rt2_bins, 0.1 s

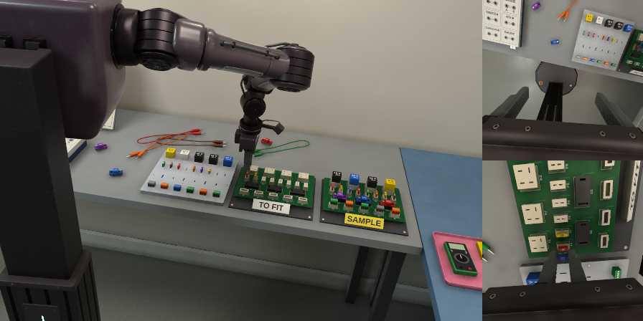R 410 -423 57, 0 0 -100, -99 12 0, 18. L 304 -53 415, 0 0 -100, 0 -100 0, 110. Base. Camera -820 -421 824, 85 1 -52, 5 -100 6

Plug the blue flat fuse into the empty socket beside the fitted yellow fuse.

0 126 115 127 128 128 128 255 128 128 128 128 128 128 0 128 128 128
